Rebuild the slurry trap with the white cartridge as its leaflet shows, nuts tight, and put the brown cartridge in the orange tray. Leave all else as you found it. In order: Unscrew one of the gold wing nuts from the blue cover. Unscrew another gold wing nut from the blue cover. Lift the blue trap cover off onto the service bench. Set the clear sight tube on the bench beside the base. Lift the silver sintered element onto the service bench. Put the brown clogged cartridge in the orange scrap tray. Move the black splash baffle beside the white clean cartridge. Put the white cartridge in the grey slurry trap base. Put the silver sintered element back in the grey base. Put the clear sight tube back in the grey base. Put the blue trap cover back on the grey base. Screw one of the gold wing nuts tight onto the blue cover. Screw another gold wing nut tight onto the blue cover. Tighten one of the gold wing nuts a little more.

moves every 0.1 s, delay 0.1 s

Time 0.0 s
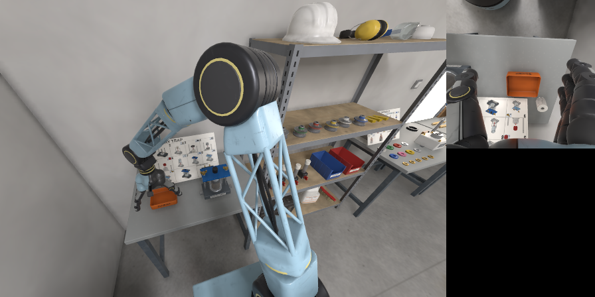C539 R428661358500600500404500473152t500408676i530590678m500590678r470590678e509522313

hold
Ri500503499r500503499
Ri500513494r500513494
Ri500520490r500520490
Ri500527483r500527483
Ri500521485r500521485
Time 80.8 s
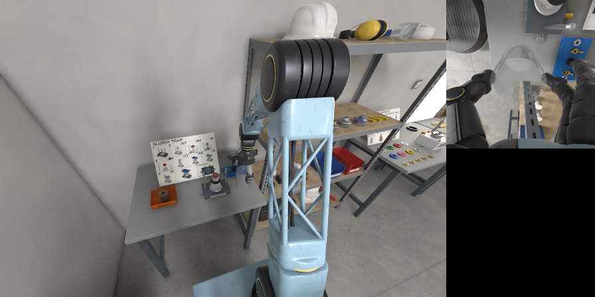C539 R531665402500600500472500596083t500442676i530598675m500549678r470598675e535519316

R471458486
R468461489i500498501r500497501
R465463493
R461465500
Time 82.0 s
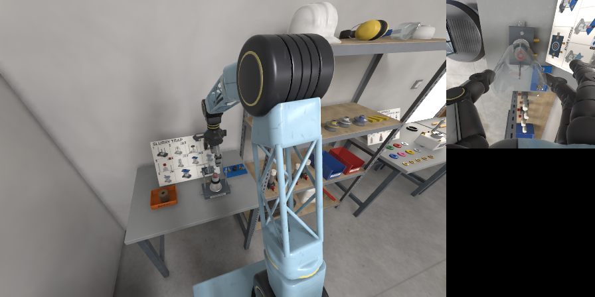C539 R492645410500600499472501596083t500442676i530594676m500549678r470594676e525519315

hold
hold
hold
R500504502
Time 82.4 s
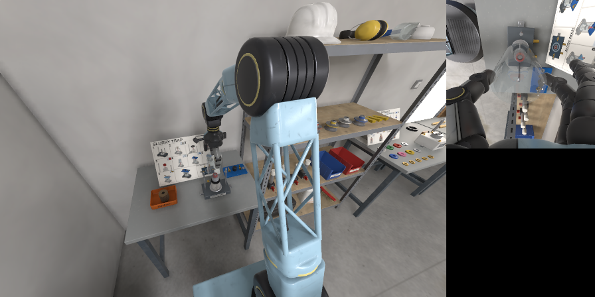C539 R492646410500600500472500596083t500442676i530594676m500549678r470594676e525519315

R499510502
R499513502
R500514500
R500519500
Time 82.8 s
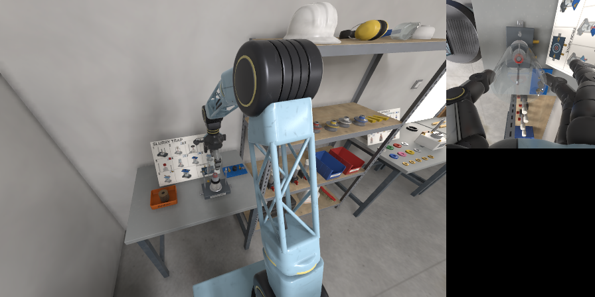C539 R491652410500600500472500596083t500442676i530594676m500549678r470594676e524521318

R500526500
R500531500
R500533500
R500533500
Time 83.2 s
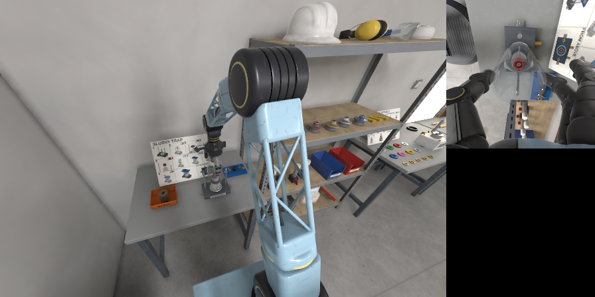C539 R491665411500600500472500596083t500442676i530594676m500549678r470594676e521525325

R500533500
R500528499
R500522500
R500516500
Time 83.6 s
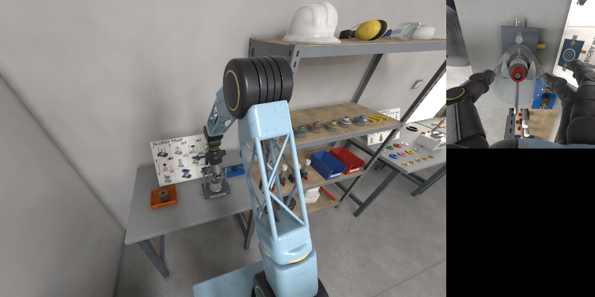C539 R491677410500600500472500596083t500442676i530594676m500549678r470594676e519529331

R500510500
R500504499
hold
R500500500
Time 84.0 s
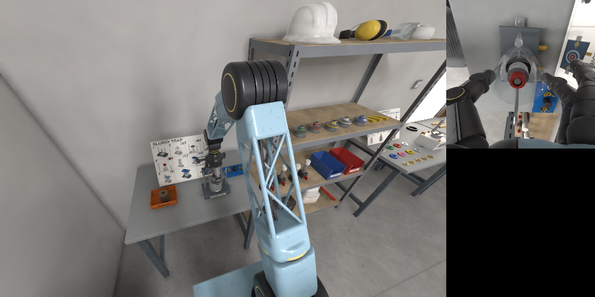C539 R491680410500600500472500596083t500442676i530594676m500549678r470594676e518530333

hold
Rt500516499m500477496
Rt500505500m500492499
Rt500499500m500500501
Rm500501500
hold
Rt500499500m500501500
R501499500t500496501i500504498m500503500r500504498
R501495500t500494501m500505500
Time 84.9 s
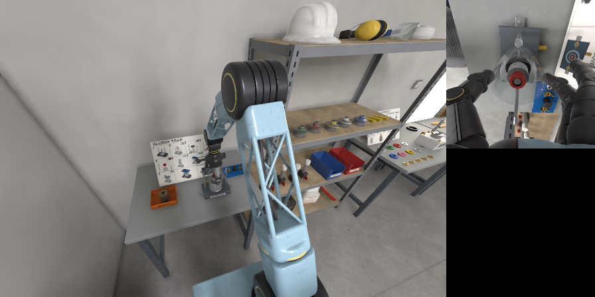C539 R491680410500600500472500596090t500438676i530595676m500552678r470595676e518530333

R500491500t500495501m500503500
R500483500t500495500i500512494m500505500r500512493
R500478500t500495499i500515492m500507500r500516491
R500479499i500519488m500508500r500520487
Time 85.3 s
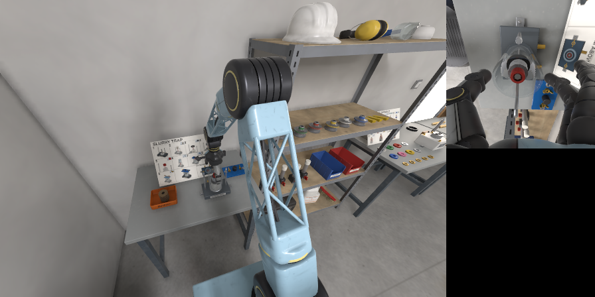C539 R491674411500600500472500596102t500432676i530607670m500558678r470607669e520527329

R500486499i500516489r500515490
R500493501r500511492
R500497501t500501500i500506495
Ri500503497r500503498
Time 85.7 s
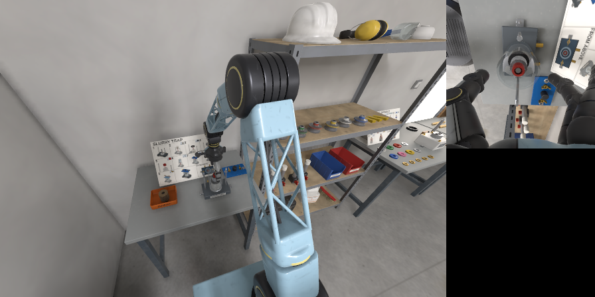C539 R491670411500600500472500596110t500429676i530622659m500563678r470623658e520526327

Rt500503500
R501500500t500503500m500498500
R506497501t500506500m500495500
R513494503t500509500m500492500
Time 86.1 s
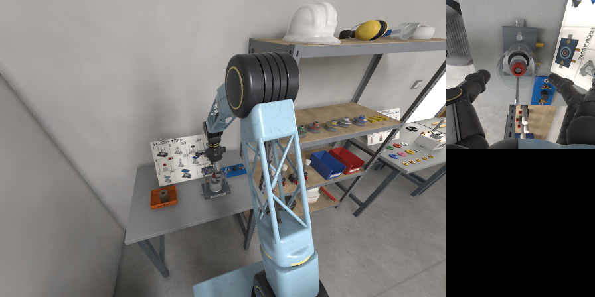C539 R492669411500600500472500596105t500433676i530624657m500561678r470623659e521526327

R528498508t500511500m500490500r500502498
R541506514t500510500m500489500
R546514521t500507500m500489500
R543519527t500506500m500488500
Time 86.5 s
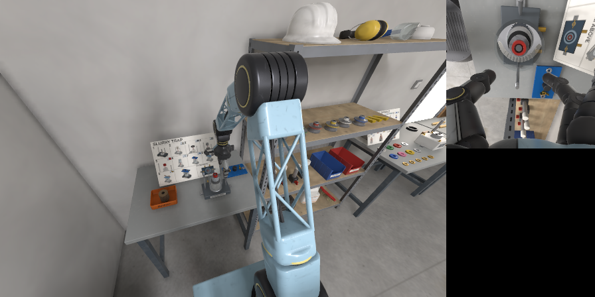C539 R507671416500600500472500596081t500444676i530624657m500548678r470622659e526527331

R537524533t500507500m500495500
R531527537t500508500m500495500
R523528541t500510500m500496500
R516529543t500501500m500499500
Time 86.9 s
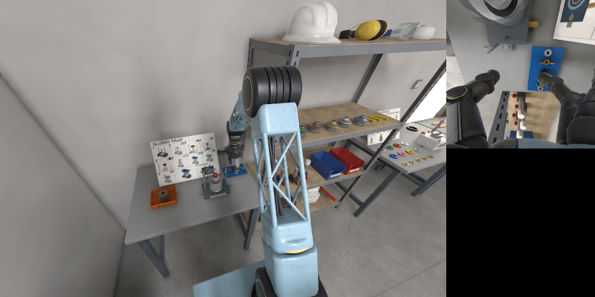C539 R521682432500600499472501596065t500452676i530624657m500541678r470622659e531537346

R510531544t500505499i500498502m500491498r500501499
R506531541t500502500i500501500m500499500r500502498
R501527530t500505500r500503497
R499520517t500503500i500501500m500498500r500503497
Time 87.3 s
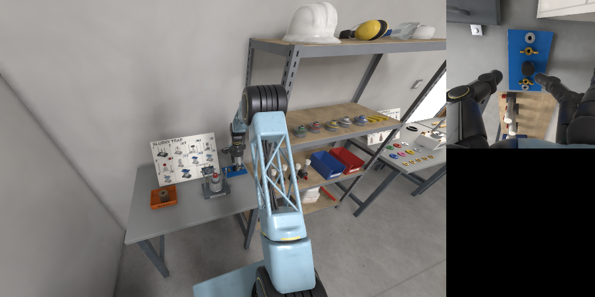C539 R525695448500600499472501596059t500456676i530625657m500538678r470621660e532552360

R498510507t500508499i500495504m500487498r500499500
Rt500502500i500499500m500501500r500503497
Ri500502498
Ri500503497r500505496
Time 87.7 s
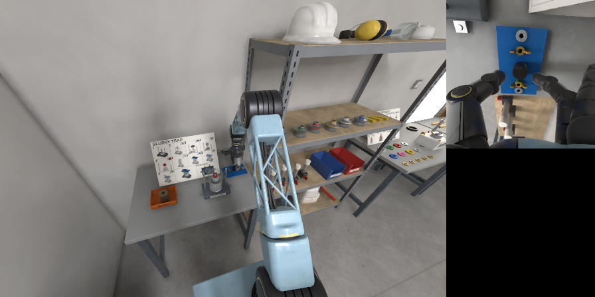C539 R525698451500600500472500596052t500460676i530619662m500536678r470619662e532554363

R500500499i500503497r500505496
Ri500503497r500505496
R500504500t500503500i500506494m500497500
R500510501t500507500m500493500
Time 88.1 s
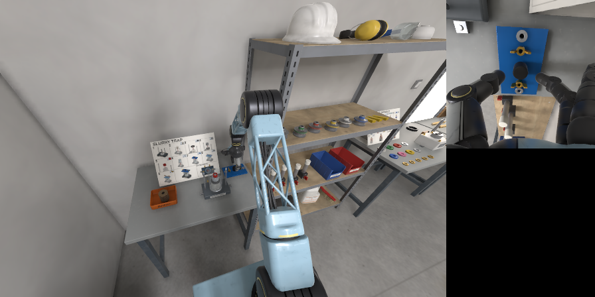C539 R525699451500600500472500596055t500459676i530618663m500538678r470624658e532555363

R500516501t500510500m500490500
R500517500t500512500m500489500
R501513500t500512500m500489500
Rt500502500m500498500
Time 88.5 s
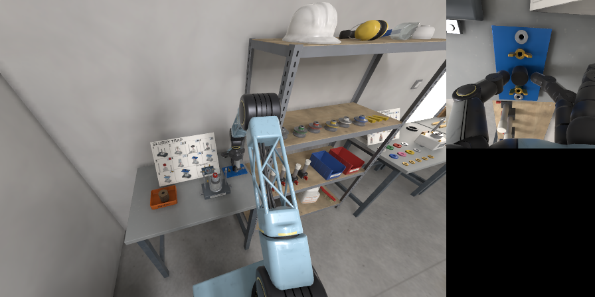C539 R525705451500600500472500596030t500472676i530619662m500525678r470625657e532558365

R500501500t500507498i500504497m500489497r500497503
Rt500514495i500500499m500480492r500494505
Rt500519493i500495504m500473489r500493506
Ri500492506r500492506
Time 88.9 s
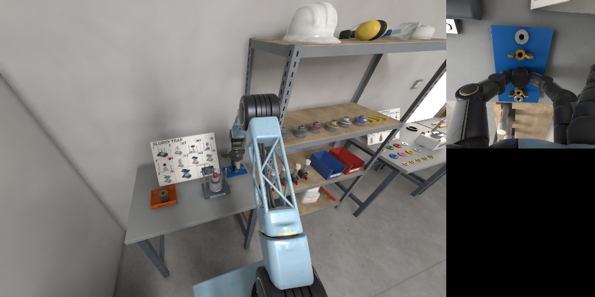C539 R525706451500600500472500596025t500473675i530618662m500522677r470619662e532558366

Rt500519493i500492506m500473489r500492506
Ri500492505r500492506
Ri500492505r500492505
Ri500492505r500492505
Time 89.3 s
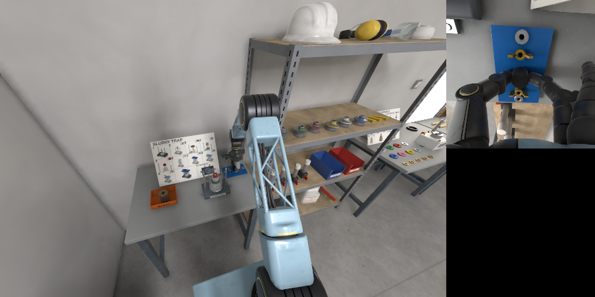C539 R525706451500600500472500596025t500474675i530608669m500522677r470610669e532558366

R500495500i500492505r500493504
R500488500i500493504r500493504
R500476500
R499464498r500495502
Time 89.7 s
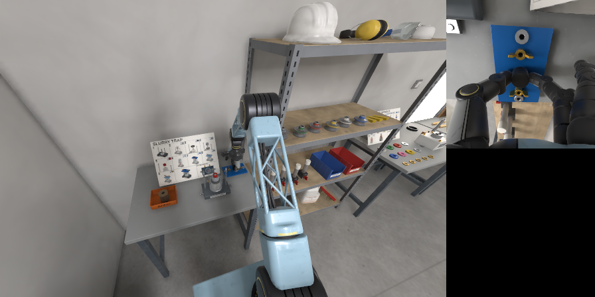C539 R525701450500600500472500596025t500474675i530600675m500522677r470601674e532556363

R497455496
R496452494i500498501r500496501
R494453491r500496502
R491456488
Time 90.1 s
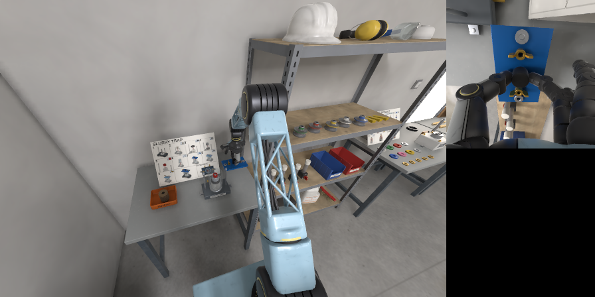C539 R523682448500600501472499596025t500474675i530598675m500523677r470596676e532545354

R487459484
R485461481
R483464477
R480468474
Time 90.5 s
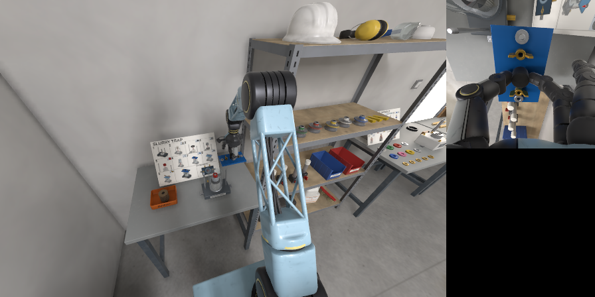C539 R516666440500600501472499596025t500474675i530598676m500523677r470594677e530535343

R477473471
R476477469
R475482467
R473487466
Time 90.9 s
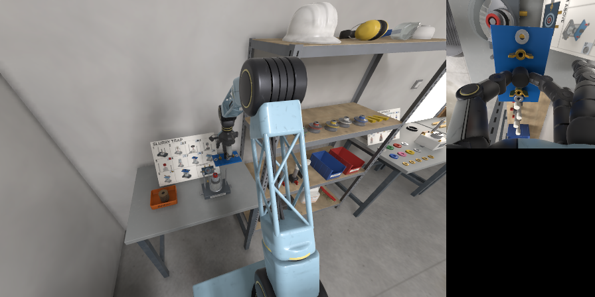C539 R506657427500600501472499596025t500474675i530598676m500523677r470594677e527527330

R473493466
R473497465
R477501470
R483506478
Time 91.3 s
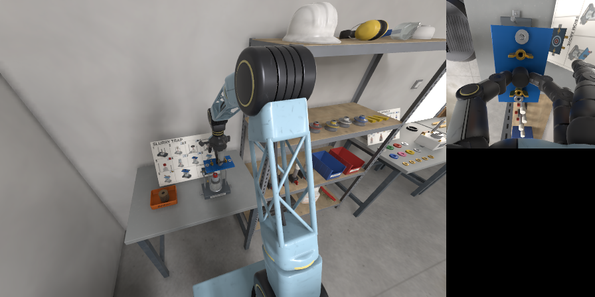C538 R495656413500600501472500596025t500474675i530598676m500523677r470594677e524522321

R490506488
R496502495
hold
hold
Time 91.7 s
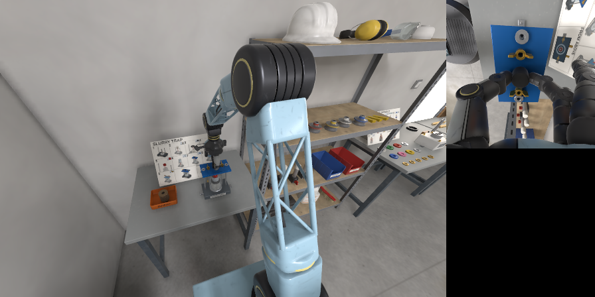C539 R492658409500600500472500596025t500474675i530598676m500523677r470594677e523522320

hold
R501502500
R501506500
R500508500
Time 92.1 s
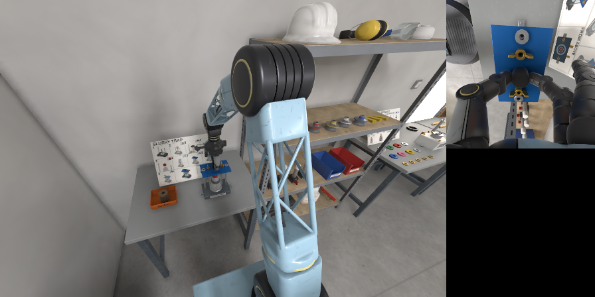C539 R492660409500600500472500596025t500474675i530598676m500523677r470594677e523523321

R500507500
R500507499
R500507499
R500507500
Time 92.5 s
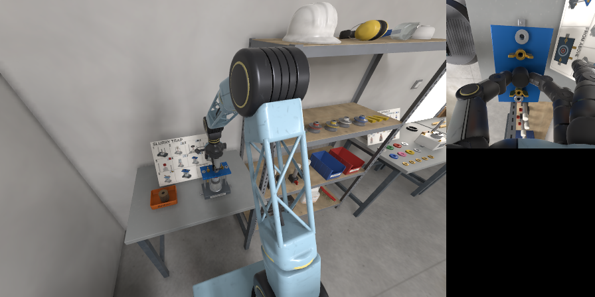C539 R492664409500600500472500596025t500474675i530598676m500523677r470594677e522524323

R500507500
R500506500
R500505500
hold
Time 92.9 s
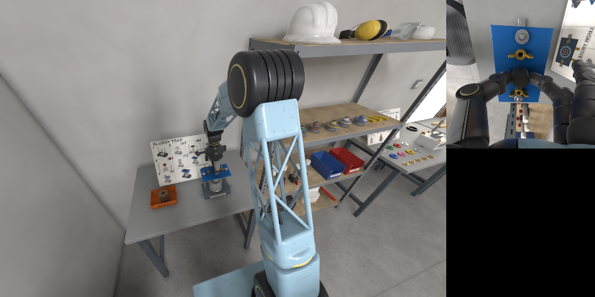C539 R492667410500600500472500596025t500474675i530598676m500522677r470594677e521525325

hold
hold
R500501499t500509497m500486495
R500500499t500500501m500499500
Rt500499500m500501500
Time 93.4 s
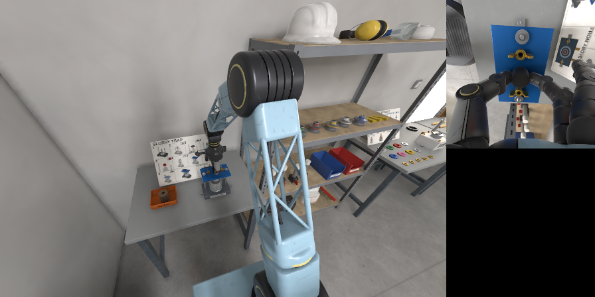C539 R492667409500600500472500596026t500473676i530598676m500524678r470594677e521525325

hold
Rt500499499
R500499500m500500499
R500494500t500495500i500502499m500504500r500502499
R501488500t500491500i500514492m500510500r500516491
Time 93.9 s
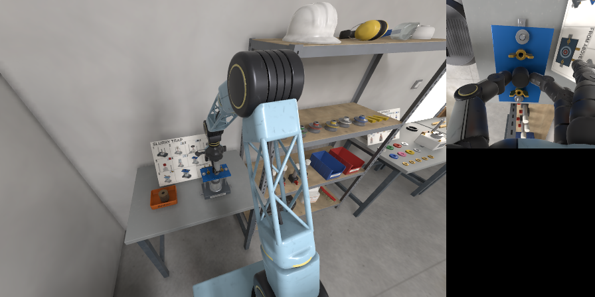C539 R492666409500600500472500596031t500471675i530598675m500526677r470594677e522525324

R502482500t500488501i500520487m500513501r500523487
R505481501t500488500i500519487m500512500r500522486
R516486504t500491500i500513490m500509500r500514490
R526494507i500508493
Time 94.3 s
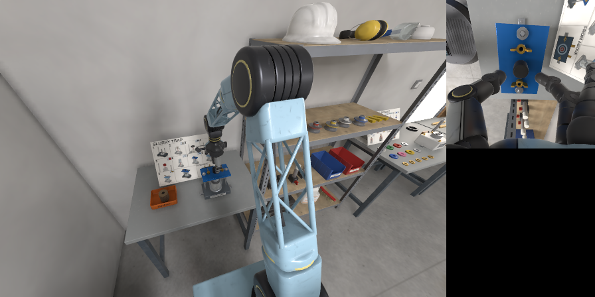C538 R495659410500600500472500596058t500458676i530620661m500540678r470619662e524522321

R524503506r500505496
R514508503i500503497r500505496
R506507501500500500500
hold
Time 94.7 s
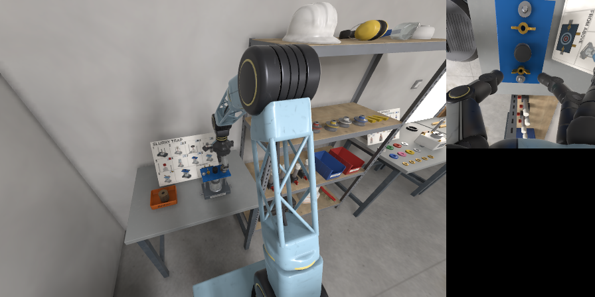C539 R502661412500600500472500596063t500456676i530624657m500542678r470623658e527523323

Rr500502498
hold
R500501500t500501500m500499500r500502498
R500506500t500505500m500495500
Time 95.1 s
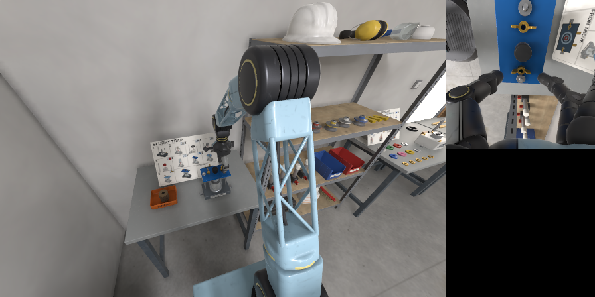C539 R502662412500600500472500596063t500456676i530624657m500542678r470623659e526523323

R500511500500499500500t500508500m500492500
R500514501t500511500m500489500
R501513500500499500500t500512500m500489500
R501508500t500504500m500497500
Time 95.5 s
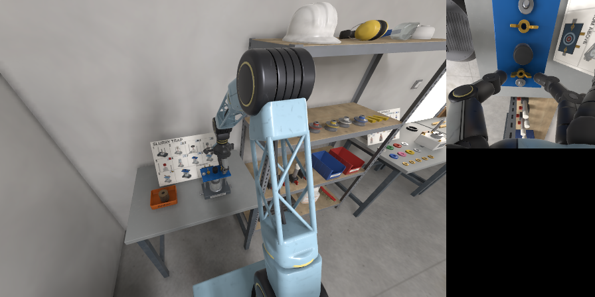C539 R502667412500600500471500596041t500466676i530624657m500531678r470622659e526524326

Rt500503499i500498502m500495499r500501499
Rt500506499i500495505m500490498r500498502
Rt500509498i500493506m500486496r500494505
Ri500492506r500492507
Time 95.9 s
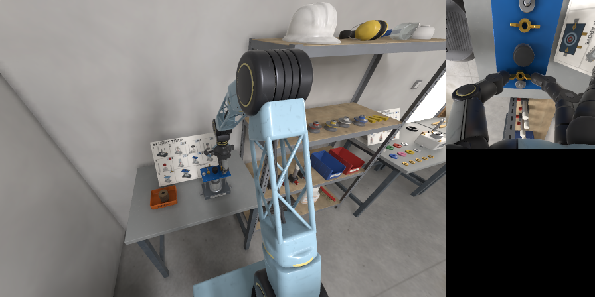C539 R502668412500600500471500596034t500469675i530620661m500527677r470619662e526525326

Rt500509498i500492506m500488497r500492506
Ri500492506r500493505
R500499500t500508498i500492505r500494504
R501492500500498500500i500492505r500495504
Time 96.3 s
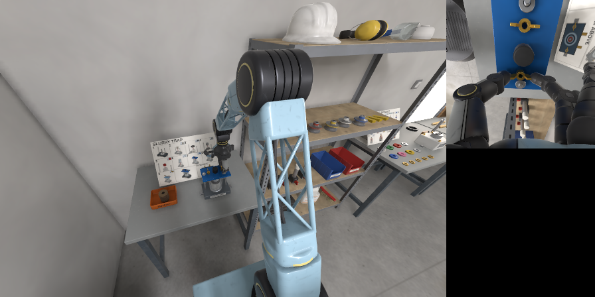C539 R502667412500600500471500596034t500470675i530610668m500528678r470610669e526525326

R502485500500495500500i500492505r500496503
R503486501500489500500i500492505r500499501
R505491502500484500500i500492504r500501499
R506495502500482500500
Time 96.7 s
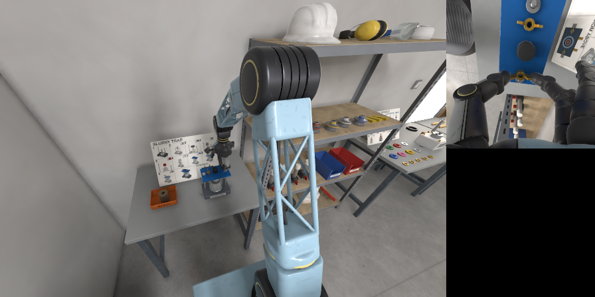C539 R504662412500600500456500590034t500470675i530600674m500528678r470606672e528523324

R506496502500482500500
R506498502500481500500i500497501r500503498
R506499502500480500500
R506500502500481500500
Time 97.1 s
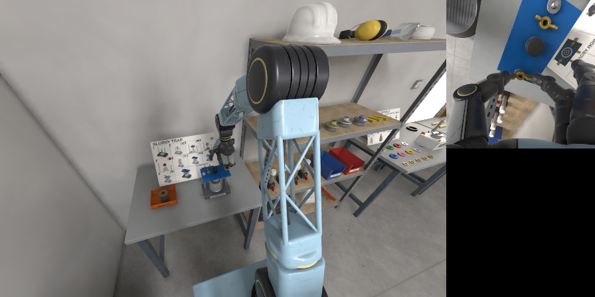C539 R506661413499600500432500573034t500470675i530595676m500528678r470604673e532523324

R506501502500483500500
R504502501500486500500
R503503501500490500500
R502502500500495500500
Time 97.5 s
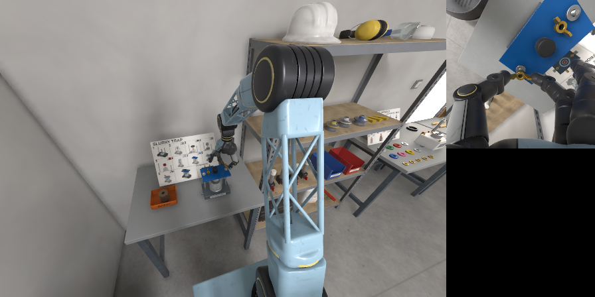C539 R508662414499600500418500557034t500470675i530595676m500528678r470604673e534523325

hold
hold
hold
R499503501
R499506501
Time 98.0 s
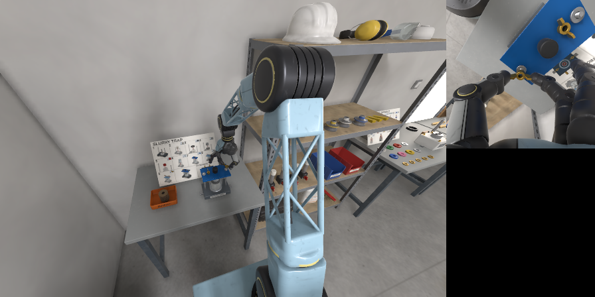C539 R508662414499600500417500556034t500470675i530595676m500528678r470604673e534523326

R499507500500499499500
R500506500
R500503500501500500500
hold
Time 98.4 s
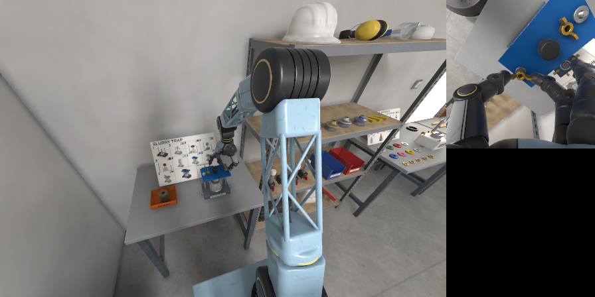C539 R508665414500600500417500555034t500470675i530595676m500528678r470604673e534524327

hold
hold
R500499500t500506499m500490498r500503498
Rt500502499m500497499r500501499
Rt500499500m500501500r500501500
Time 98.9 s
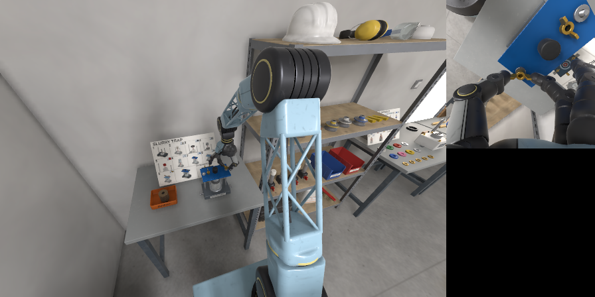C539 R508665414500600501417500556035t500470676i530595676m500528678r470604673e534524327

hold
Rt500499500m500501500r500502499
Rt500499500r500501500
Rt500497500i500502499m500503500r500501500
R500499502t500492500i500511494m500506500r500507495
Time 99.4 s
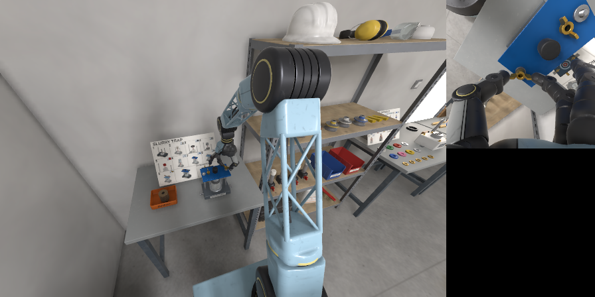C539 R508665414500600501417500556039t500468676i530595676m500530678r470605672e534524327

R502498513i500517491m500507500r500508494
R503498523i500516490r500511492
R494499523499500500500i500515490m500503500r500512491
R485499515i500513491r500511491
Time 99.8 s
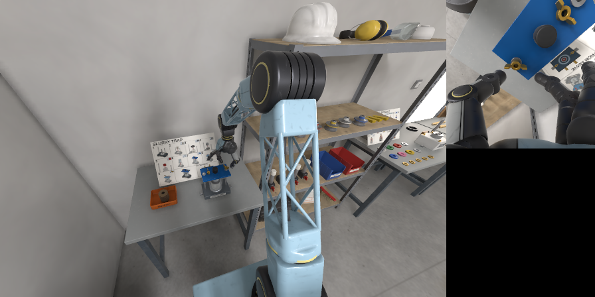C539 R507664422500600500417500556053t500461676i530614665m500537678r470617664e533527331

R490499500i500509493
R502500487i500505496r500503497
R503500478r500505496
R494499476i500501499
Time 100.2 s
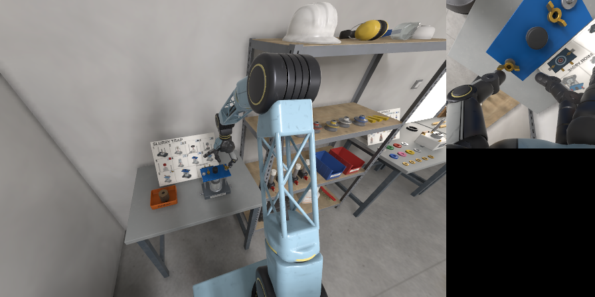C539 R506664418500600500417500556053t500460676i530624657m500538678r470622660e532526329

R480499482r500503497
R471499492i500501499
R471501508t500501500
R479501522i500504496
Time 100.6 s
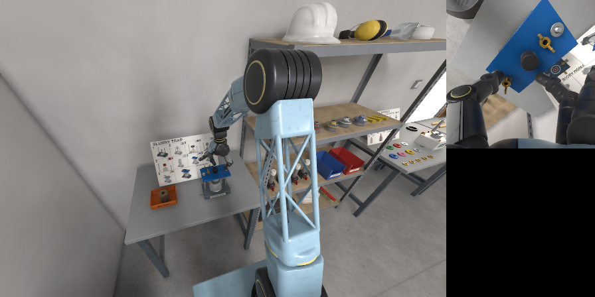C538 R496664415500600500417500556056t500458676i530623659m500538678r470624657e529525329

R495500530i500503497
R512500529t500503500
R526500518
R532500503
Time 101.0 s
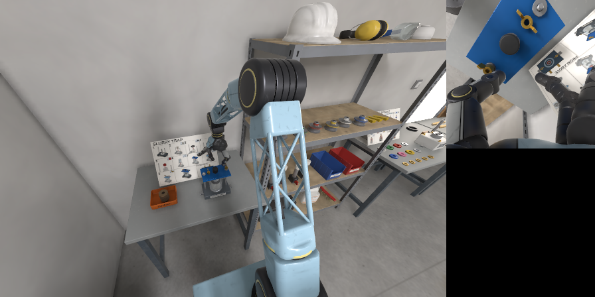C539 R499664425500600500417500556052t500462676i530622659m500538678r470624657e530530335

R527500485
R516500472
R498500469t500497501
R482500474
